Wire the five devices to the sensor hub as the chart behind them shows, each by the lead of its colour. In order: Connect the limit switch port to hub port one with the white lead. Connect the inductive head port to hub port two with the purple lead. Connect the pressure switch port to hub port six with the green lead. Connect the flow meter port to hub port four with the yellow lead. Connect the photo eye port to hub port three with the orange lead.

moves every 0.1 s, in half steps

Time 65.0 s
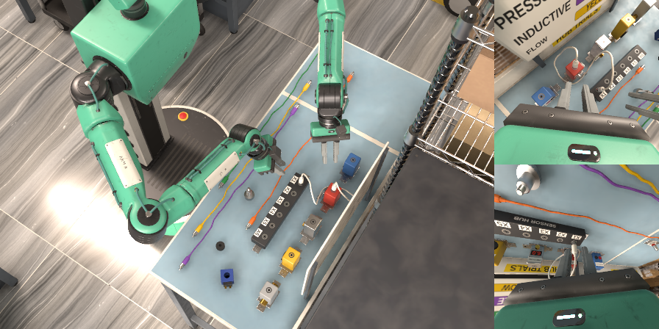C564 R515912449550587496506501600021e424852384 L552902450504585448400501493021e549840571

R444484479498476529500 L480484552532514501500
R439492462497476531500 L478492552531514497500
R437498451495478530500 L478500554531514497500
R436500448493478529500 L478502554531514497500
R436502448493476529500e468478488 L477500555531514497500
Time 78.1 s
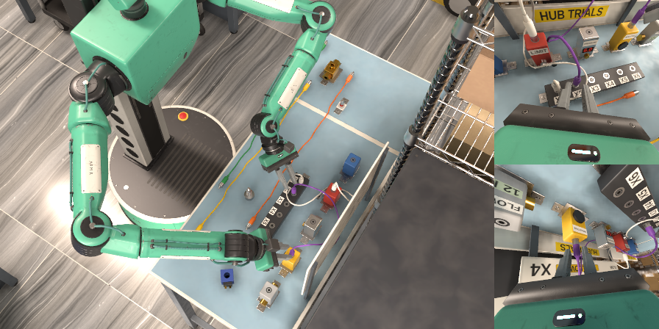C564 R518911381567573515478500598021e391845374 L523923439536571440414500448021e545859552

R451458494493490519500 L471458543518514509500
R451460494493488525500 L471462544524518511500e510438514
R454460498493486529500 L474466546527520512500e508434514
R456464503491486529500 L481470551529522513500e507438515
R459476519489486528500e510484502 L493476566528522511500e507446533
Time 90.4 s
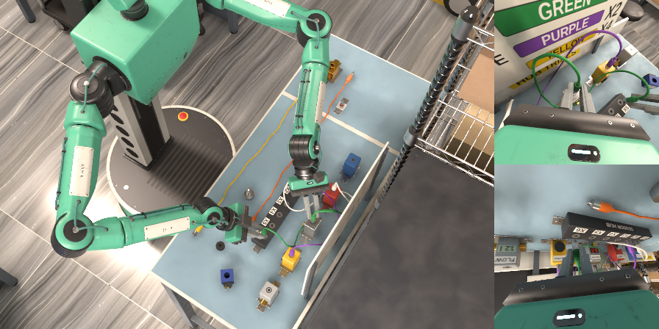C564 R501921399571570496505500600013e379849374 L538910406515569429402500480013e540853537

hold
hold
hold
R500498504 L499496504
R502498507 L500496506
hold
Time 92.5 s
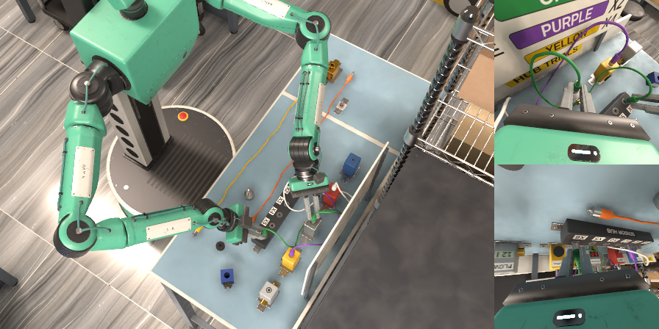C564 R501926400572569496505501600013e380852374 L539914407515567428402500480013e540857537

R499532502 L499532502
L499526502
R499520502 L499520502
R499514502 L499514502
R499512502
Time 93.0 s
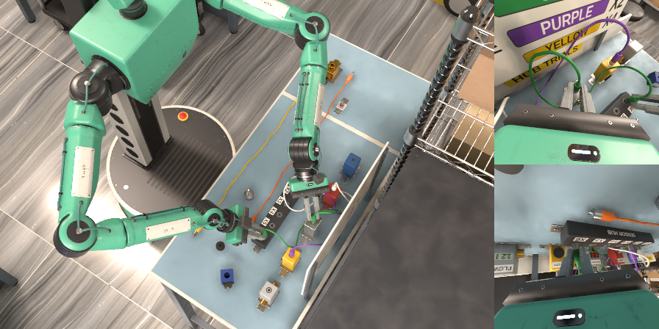C564 R502926400573569496505500600013e380853374 L539915407515567428402500480013e539858537

hold
hold
R499506502 L499508502
R499500502 L499502502
R499496502 L499498502
R499494504499502502510 L499496504500500500510e500490496
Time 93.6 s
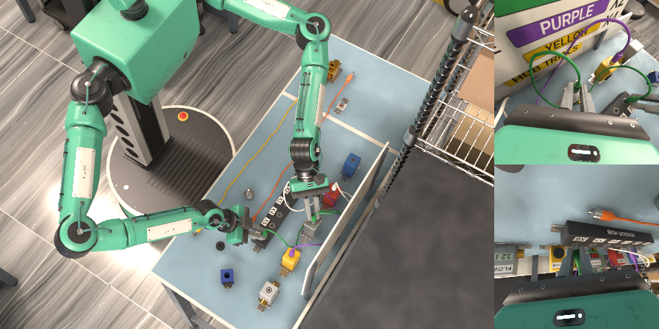C564 R502926400571570496505500600013e380853374 L539915407514568429402500480013e540857537

R499494504500502500508 L499494504500500500508e499494497
R499494504500500500500 Le498498495
hold
hold
hold
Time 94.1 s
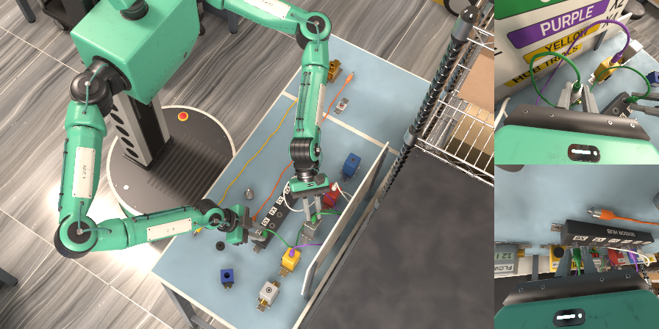C564 R501926400571570496505500600021e380852374 L539914407514569429402500480021e540856537

hold
R499498502
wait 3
R490490503499500502500 L498492512502500501500
R481482506499498504500 L494482521504502500500
R467468507499494508500 L491470535508504501500
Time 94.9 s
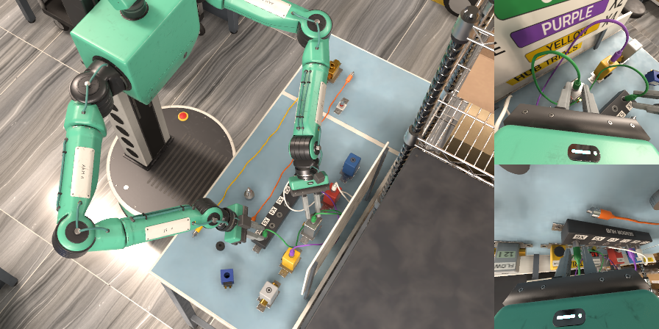C564 R500924400570571496505500600021e378850374 L539913409514570430402500481021e540855538

R457460507501490515500 L489462547515508501500
R450456507500486523500 L489458552523512502500
R449458506498482529500e489440502 L489460553528514504500e506472507
R450462507497480531500e497446503 L487464557531514503500e505452510
R454468508497480531500 L491468565531516503500
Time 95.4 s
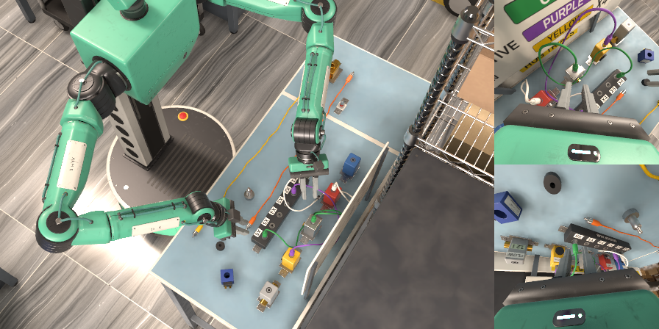C564 R487914401554584504491501600021e372837374 L536904422506583445400501491021e543844544

R455476511496480533500 L495474575532516501500
R459486512494478534500 L497488588534516500500
R466494511490478533500 L501496599535516498500e508472531
R468500511488480532500 L502500603534516496500e507470533
R468500511488480532500 L503502606534516496500e506472534
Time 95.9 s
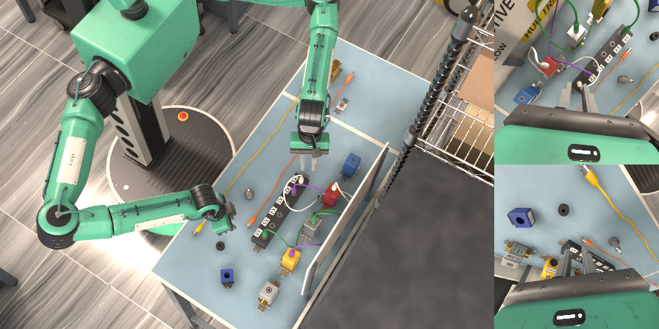C564 R477911403527596505472503596021e376830375 L535900445501596471400502506021e546834552

R468498511489480530500 L502502608534516496500
R469498510489480530500 L503500606534516496500
R469500510488480532500 L505502607534516496500
R469500510488480532500 L505502607534514496500
R469500508487480529506e550476508 L505504607534514496506e502480529
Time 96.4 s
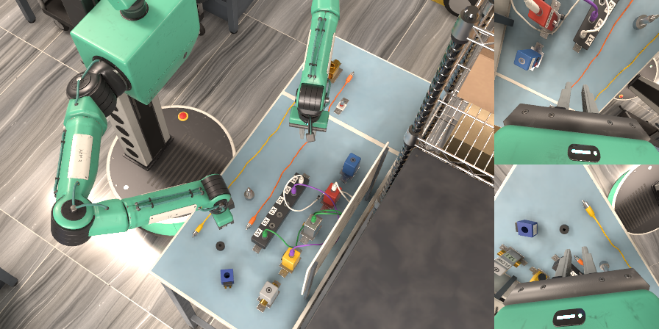C564 R468911405498600497454502589021e387826375 L536901472502600500402502521021e547828563

R467502507485480529500 L507510607534516494500e501480526
R467506507483480528504e551494506 L507518607533516491504e501488526
R470512506479480526500e551506506 L507528607532516489500e502496524
R470516506478480524505e551512506 L506534603531516486505e500498522
R470516506478480524500e552510509 L506538603531516486500e502502518
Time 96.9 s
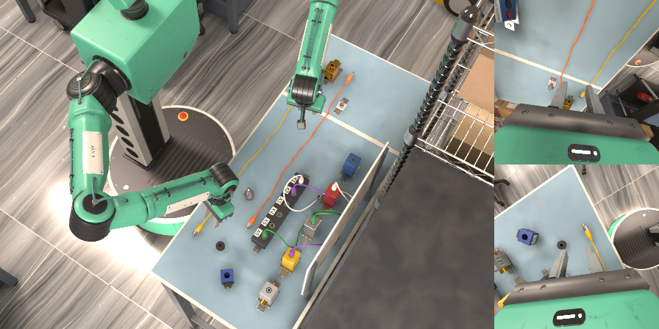C564 R460914406476595478438503578036e399824377 L538907500513595528407502536036e548825571

R470516506478480524504 L506536603531516486504e502504518
R473516505476480523500 L508536603531514486500e503506520
R473514505476480523504 L508534603529514485504e502506518
R473514505478480524500 L507534601529516485500
R473514505479480522500 L505532596528516487500
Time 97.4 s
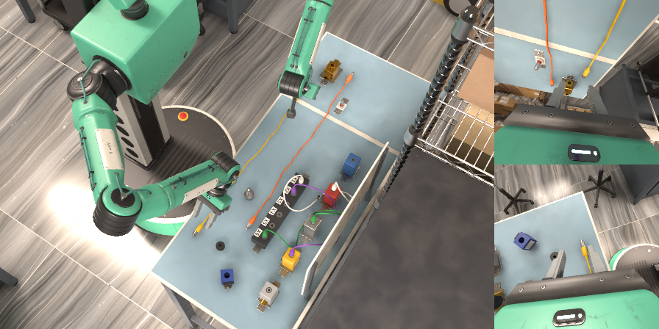C564 R453919407463581454424502565044e413825381 L540917527530582549413502550044e548826576

R477514504482482519500 L503530582526512488500
R482512504485486516500 L504524563521510491500
R489508502490492509500 L501516537513506494500
R494506500 L498508516
hold
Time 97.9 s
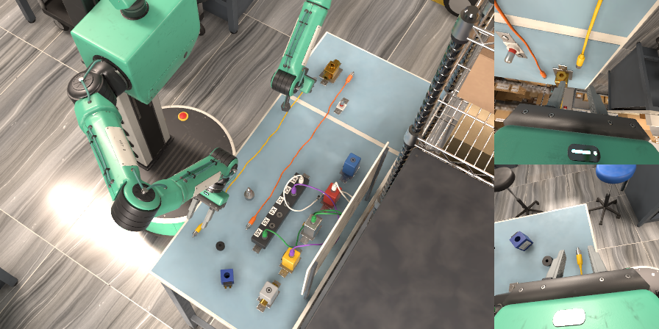C564 R449922408460570441417500556044e422827384 L541923541540571558417500556044e549829578

hold
R499498502
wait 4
R498500499 L498500499
hold
hold
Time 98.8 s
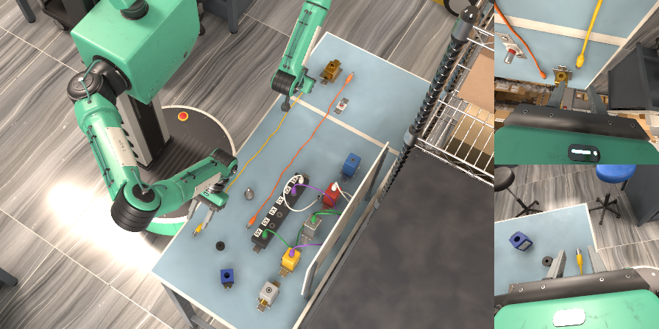C564 R449922408460571441417500556044e422827384 L541923541540571558417500556044e549829578

R497498501
hold
R497506501500500500482 L497504501500500500482
R497520501 L498518499
R497536501500500500490 L498534499500500500490
R499548502 L498546499e502528477
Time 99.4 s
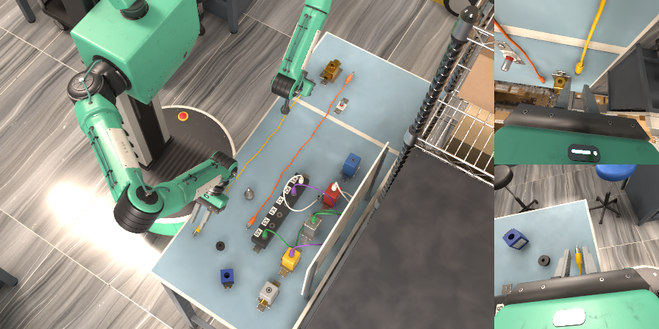C564 R449928408460571442417500556024e423830384 L541928540540571558417500556024e549832576

R500548500 L497546501
R498540499 L497540501
R497528501e503532499 L499528502
R497518503500500500500e495536496 L499516502
R497508501e491526495 L497508501
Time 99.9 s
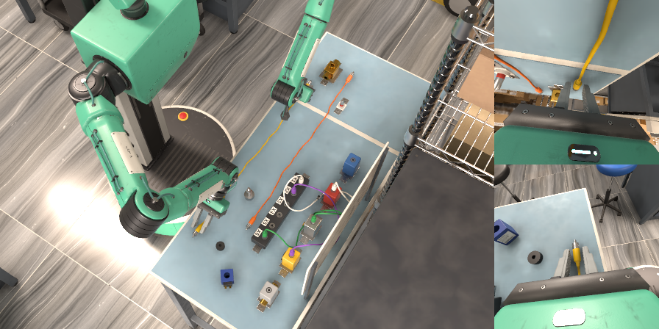C564 R449937408460570442417500556024e425839384 L541937540540571559417500556024e549838572

R498502499
hold
hold
R499498502500500500476 L500498500500500500476
hold
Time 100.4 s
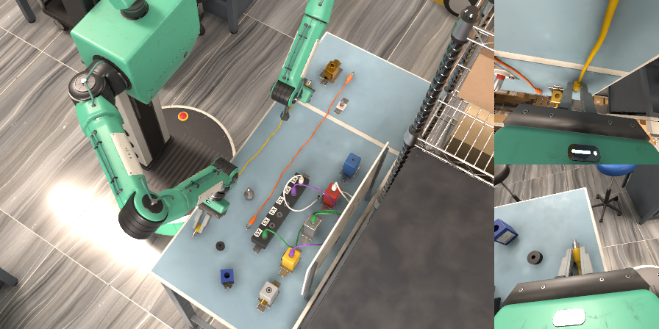C564 R449937408460571442417500556014e424840384 L541937540539571559417500556014e549838572

hold
L497498501
hold
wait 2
R501484498501500498500 L499484497497500501500
R503464493503500497500 L501464492495500502500
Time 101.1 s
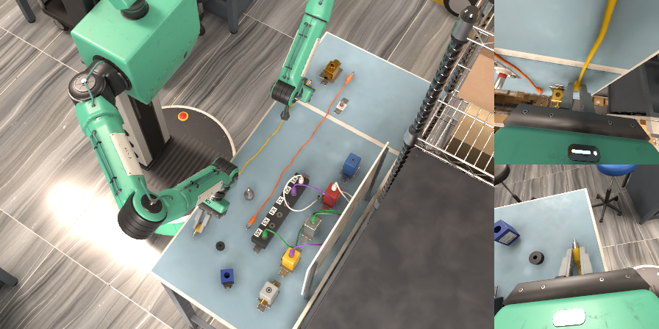C564 R450935407460571442417500556013e424839383 L541935540539572558417500556013e549838573

R505438487508500495500 L503436486492500505500
R508416484512500492500 L505416481488500508500
R511402481514500490500e432434483 L507402477486500510500e490436543
R513398477514500490500e426438485 L506398472486500510500
R515406467515500489500e421452488 L510406463486500510500
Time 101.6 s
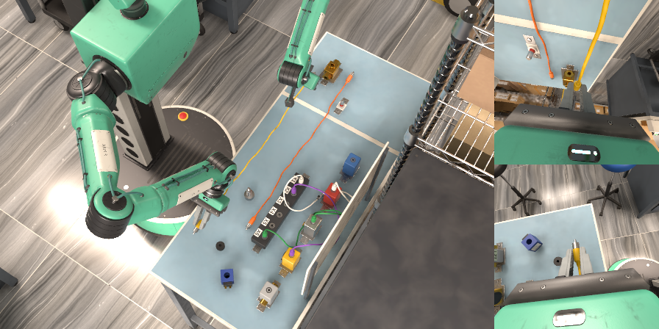C564 R452911402467581451417500556013e407825379 L543911533533581548417500556013e548823583

R517420455518502487500e419468489 L511420453483500511500
R521442437520502486500e421486489 L515442433480500514500
R528462421523500485500e426496492 L518462413477498517500
R531476407523500483500 L518476400475500516500
R532482403524500481500 L520482394473500515500
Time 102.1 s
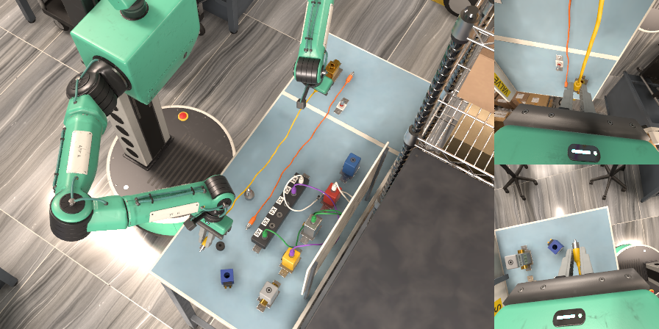C564 R460900382478593469418499557013e386821376 L547900512521593531417500556013e546818583

R530484402524500481500 L520482394472500517500
R530482402524500481500 L520482396472500517500e505516459
R531480405524500481500 L520482396472500517500e504516456
R533480406524500481500 L520482394472500517500e503520448
R533482406524500481500 L520482394472500517500e502526449
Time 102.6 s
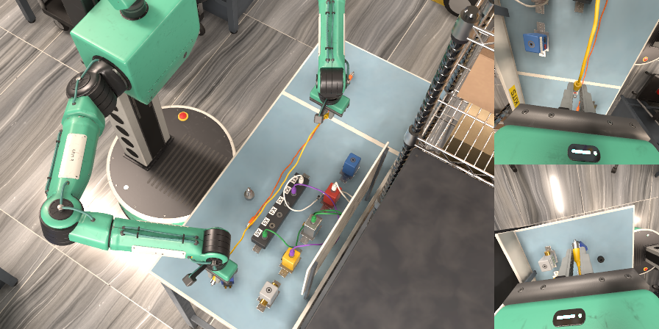C564 R468895356494600493418499557013e380825375 L553894483504600507417499556013e547822572

R533480408524500481500 L520482394473500515500e500528449
R534482421524500481500 L511486397473498515500e498528448
R534484442525502479500 L499490401470496517500e498530448
R536492477525506479500 L480494405468492516500e498532454
R537498510525508479500 L461500411468490516500e498538465
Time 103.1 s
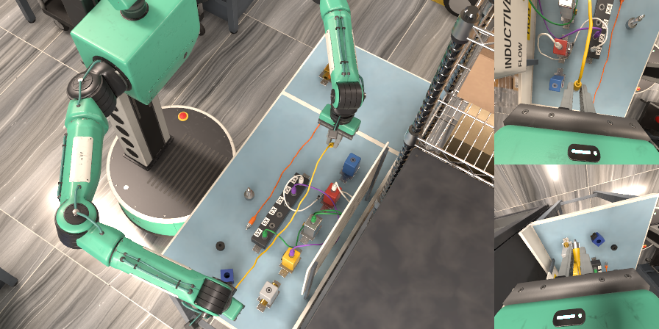C564 R478892340513598517419500559013e387829375 L552891456489598481415501553013e547829559

R537502531527510478500 L447504414468488516500e498540471
R537504537528510476500 L444506415468486518500e498544471
R538506540527510478500 L441508414468486518500e496542471
R538506540526510478500 L442508414468486516500e494542470
R537504537525512479500 L444508421469484514500e494540470
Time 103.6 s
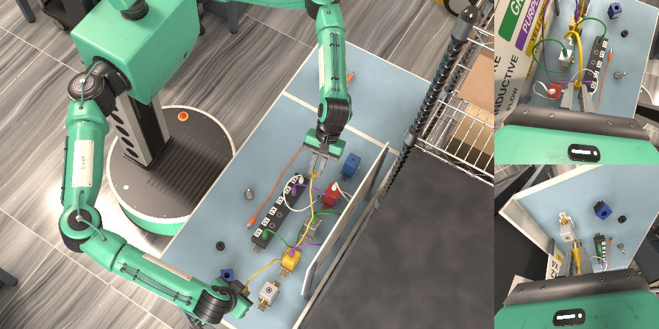C564 R489894349534586538425501566013e388836374 L538893432480586453409501542013e546838552

R535504532522514481500 L449508430472480513500e494534476
R531504526515518484500 L456510445478474509500e494518476
R525508520509522488500 L465516461485470505500e493500478
R522506515506526489500 L470514472489466502500e492486476
R521510512505526491500 L472518479491464501500
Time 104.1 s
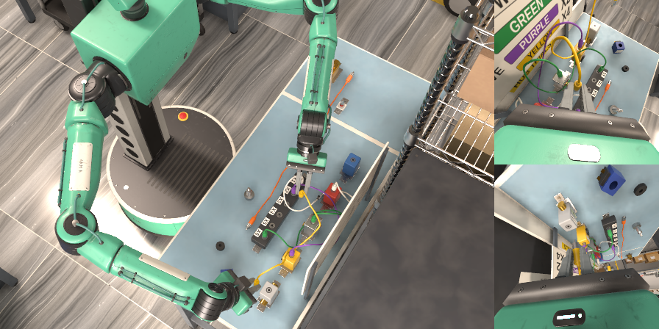C564 R496897354551577539439501579013e384841374 L528897419490576436401501516013e544840547

R522508510505526493500 L472516479491464501500
R522508508504526495500e496498500 L474516479491462501500
R520508510504528495500 L473520481494462500500
R518510509503528493500 L474524484494462500500
R515520506502526494500 L472536494494462500500
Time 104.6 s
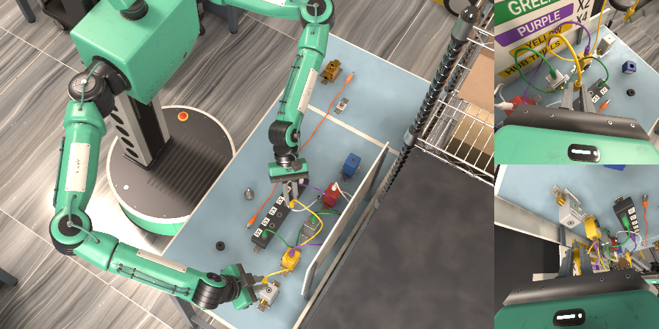C564 R502900356564572527461500592013e380842374 L521903414513572432402501482013e541838538

R514526503501524496500 L469546503496464500500
R510532502501524498500 L467558513497466501500
R506534502500522500500 L467564520497470501500
R502530501498516499500 L474554518498478499500
R501522503498510499500 L484538513498486499500
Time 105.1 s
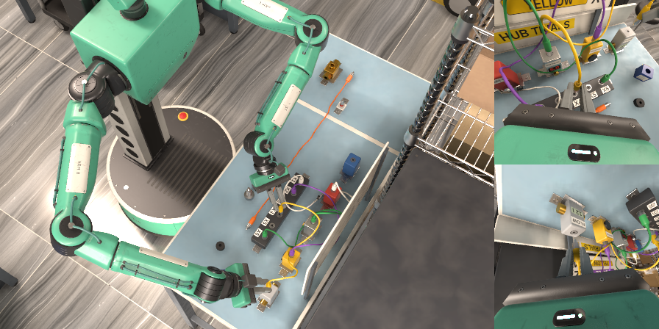C564 R504909356569571515478500598013e380843374 L514918417530570436410500457013e538853532

R499512502 L493520508500492500500
R499504502 L496508505e495504492
R499500502 Le498496495
hold
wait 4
R499496504 L500498504
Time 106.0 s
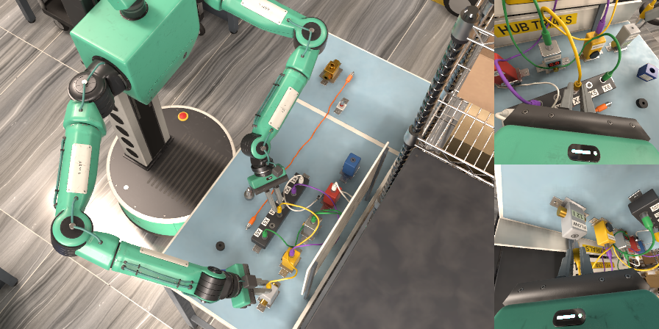C564 R504910355569571514479500598013e380844374 L514920417532570437411500455013e537855531

R500496504
R500496504 L500498504
hold
R499496504
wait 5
R499500502 L499502502
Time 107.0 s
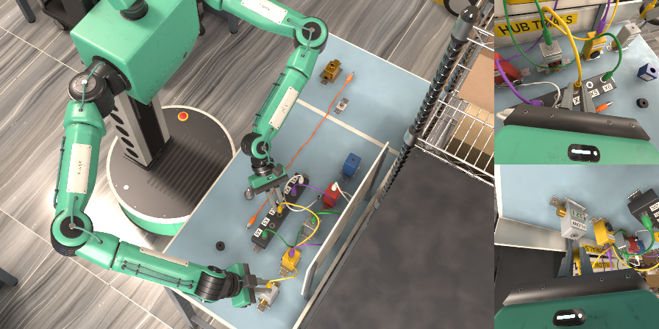C564 R504910356569571514479500598013e380844374 L514920417532570437411500455013e537855532

R499504502 L499506502
R501508503 L499510502
R500510504e511500500 L499512502
R499512504 L499514502
R499514504 L499516504
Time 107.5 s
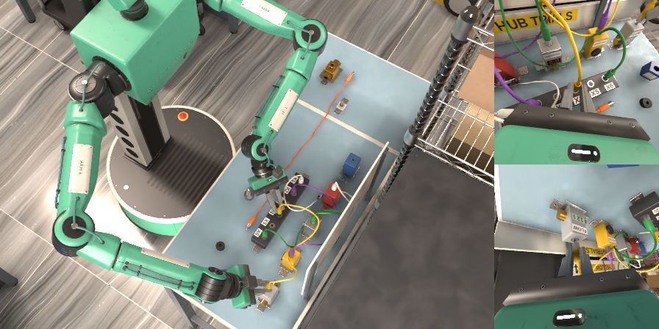C564 R504913356569571514479500598013e381844374 L514924417532570437411500455013e537858531

R499522504 L499522504
R499530502 L499532504e493518495
R499532502 L499532502e494512493
R499524502500500504500 L499526502
R499520502 L499518504
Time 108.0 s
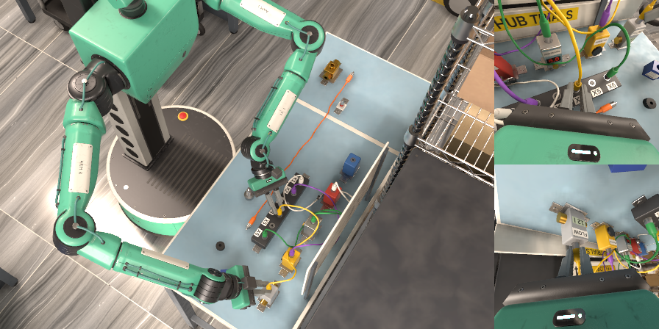C564 R504915356571569514480501598013e381847374 L514926417533568435411500455013e536860531

R499514502 L499512504
R499512502
hold
hold
R499506504 L499506504
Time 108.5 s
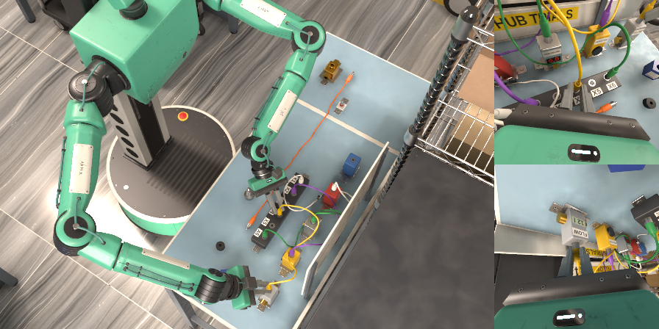C564 R504915356570570515480500598013e381846374 L514926417533569435411500455013e536860531

R499502504 L499502504
R499498504 L499498504
R499494504499500502510 L499496504502500501510
R499494504499500502508 L499494504502500501508
hold
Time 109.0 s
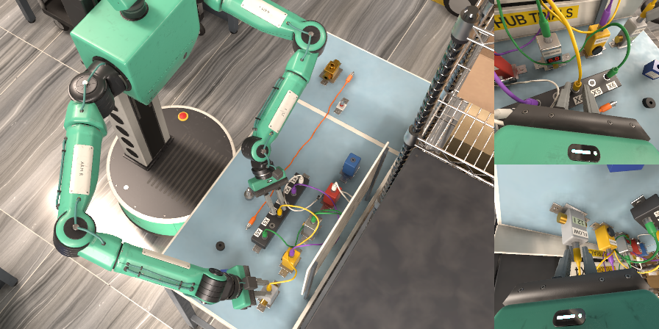C564 R504915356569571514480500598021e381845374 L514925417532570437411500455021e536859531

hold
hold
hold
R491490501499498502500 L496490509502502501500
R481480499499498504500 L490482520504504501500
R467466498497494507500 L484468532507506503500
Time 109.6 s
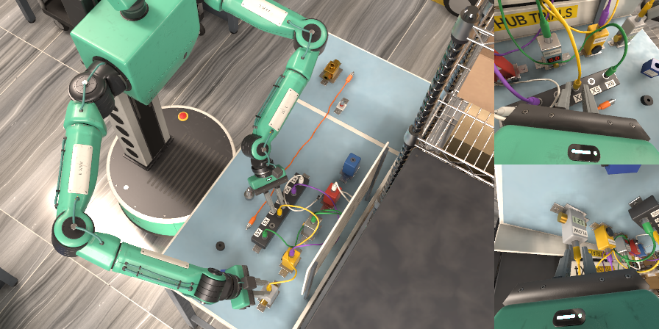C564 R503913355568572515479500598021e380844374 L513924419531572437410500456021e537857532

R455458496495490513500 L478460543515510506500e513452516
R449452494495486519500 L476456547522514508500e512436513
R450454496493482523500 L475458548526518510500e510434512
R455462500492480527500 L484464554530520511500
R462466509489480528500 L494468562531522509500
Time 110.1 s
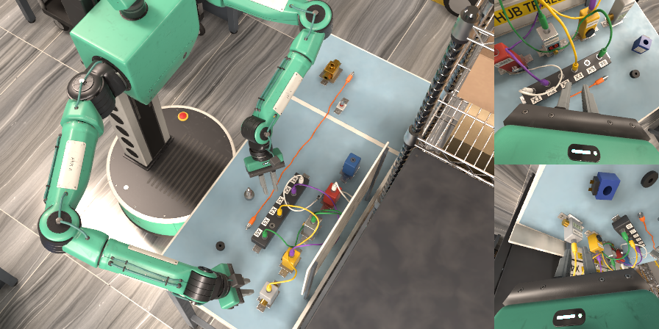C564 R490902354551584518466500594021e375837374 L507913431517585450405501469021e541842537

R476476525488480527500e523466502 L514476576531522507500
R486486542486480525500 L535488590532520506500
R496492552485480524500 L553496599533520504500
R500498556485480524500 L559500603533520502500e517480562
R502500556485480524500 L563502605533520502500e513480556
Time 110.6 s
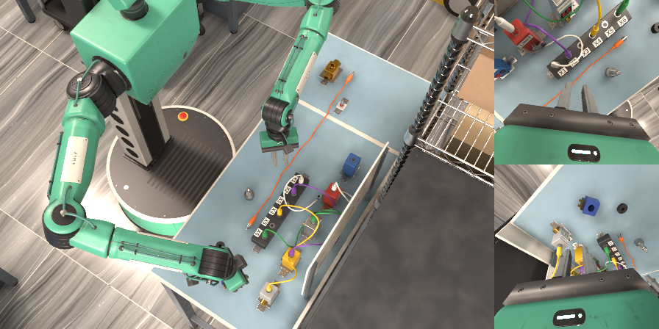C564 R486899364527595514449502586021e381829375 L517910454506596474401503488021e546833552

R504500559483480523500 L565502606533520502500e511484555
R504500559483480523500 L564502607533520502500e509488555
R502500558485480524503 L564500607534522500503
R502500556485482524500 L565500606534522500500
R502502556483482523505e565470516 L565502606534520500506
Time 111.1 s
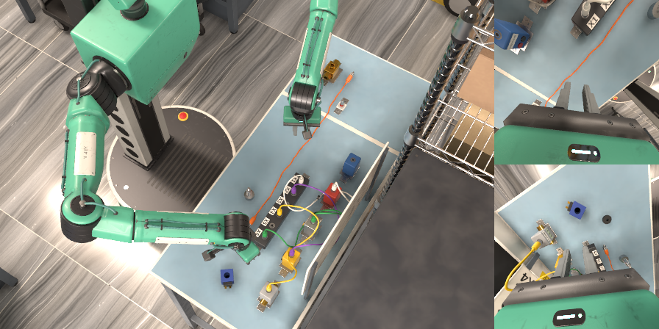C564 R487900378504600502434502575024e394823377 L534911481502600503400502509024e548829567

R504510557482480521500 L567506606533520497500
R505518555480480518504 L568510604533520493504e501490532
R503528555478482518500 L568514604531520490500e500490530
R504534553477482517504 L566516602530520488505e500492530
R504536553477480515500e570518518 L568518603531520486500e500500530
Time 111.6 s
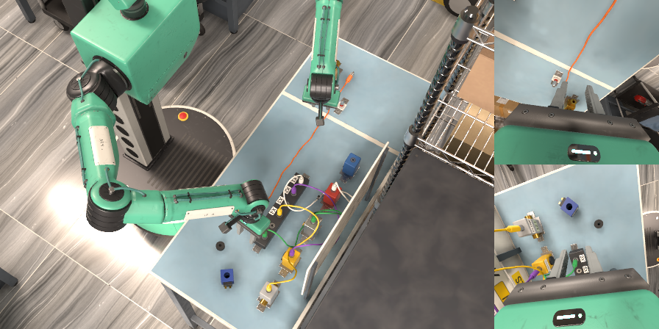C564 R488906392488598481422502562036e411817382 L551914508511595530404502528036e548827578

R506536553477480515505e568528517 L568518603531520486504e498498523
R504538551477480515500 L567518600530520488500e499498525
R506536551477480515504 L566516597530520488504e500510528
R506534553477482515500 L567516600530520488500e501528543
R506534551477482515500e576530537 L564516597528520487500e500536545
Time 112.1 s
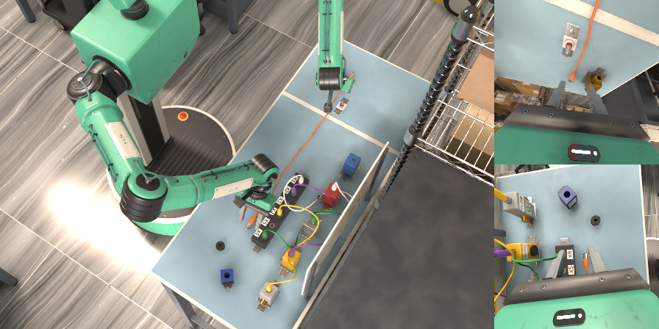C564 R490916406480589459411502546045e430821389 L570919535528581551411502546044e548829588

R505530543481484512500e562544529 L555514581524516488500
R503526533486488510500e547538524 L541512560519514490500
R500518517492492505500 L523508534513508494500e500516511
R497508507 L508504514e501516503
R497502503 L500500504503502499500e501512503
